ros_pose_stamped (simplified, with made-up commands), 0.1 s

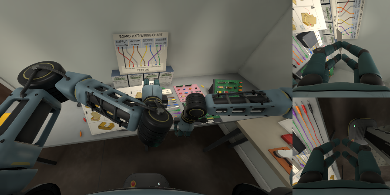R 343 -177 960, 0 0 -100, -100 0 0, 3, tips 19 -10 131, 19 9 131, -19 10 131, -19 -10 131. L 440 -21 1187, 95 0 -31, 31 0 95, 0, tips 18 6 130, 19 -4 130, -19 -5 130, -19 6 130. Base. Head 0 48. Camera 132 -3 1458, 67 0 -75, 0 -100 0
right_pose: {position: {x: 0.3433, y: -0.1767, z: 0.9598}, orientation: {x: -0.707, y: 0.708, z: 0.002, w: 0.001}}
right_gripper: {position: 0.0029}
right_thumb: {thumb_x: 0.0186, thumb_y: -0.0096, thumb_z: 0.1315}
right_index: {index_x: 0.0186, index_y: 0.0095, index_z: 0.1314}
right_middle: {middle_x: -0.0186, middle_y: 0.0097, middle_z: 0.1311}
right_ring: {ring_x: -0.0186, ring_y: -0.0097, ring_z: 0.1311}
left_pose: {position: {x: 0.4404, y: -0.0209, z: 1.1866}, orientation: {x: 0.573, y: 0.571, z: 0.415, w: 0.416}}
left_gripper: {position: 0.0000}
left_thumb: {thumb_x: 0.0184, thumb_y: 0.0064, thumb_z: 0.1298}
left_index: {index_x: 0.0186, index_y: -0.0045, index_z: 0.1300}
left_middle: {middle_x: -0.0186, middle_y: -0.0049, middle_z: 0.1301}
left_ring: {ring_x: -0.0186, ring_y: 0.0059, ring_z: 0.1304}
base: {forward: 0.0000, left: 0.0000, turn_left: 0.000}
head: {pan: 0.002, tilt: 0.839}

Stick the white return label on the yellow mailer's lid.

right_pose: {position: {x: 0.3437, y: -0.1760, z: 0.9598}, orientation: {x: -0.707, y: 0.708, z: 0.001, w: 0.001}}
right_gripper: {position: 0.0027}
right_thumb: {thumb_x: 0.0186, thumb_y: -0.0098, thumb_z: 0.1315}
right_index: {index_x: 0.0186, index_y: 0.0094, index_z: 0.1314}
right_middle: {middle_x: -0.0186, middle_y: 0.0099, middle_z: 0.1312}
right_ring: {ring_x: -0.0186, ring_y: -0.0098, ring_z: 0.1314}
left_pose: {position: {x: 0.4408, y: -0.0201, z: 1.1864}, orientation: {x: 0.573, y: 0.571, z: 0.415, w: 0.416}}
left_thumb: {thumb_x: 0.0184, thumb_y: -0.0069, thumb_z: 0.1231}
left_index: {index_x: 0.0186, index_y: 0.0153, index_z: 0.1182}
left_middle: {middle_x: -0.0186, middle_y: 0.0157, middle_z: 0.1173}
left_ring: {ring_x: -0.0186, ring_y: -0.0169, ring_z: 0.1166}
base: {forward: 0.0019, left: 0.0561, turn_left: 0.007}
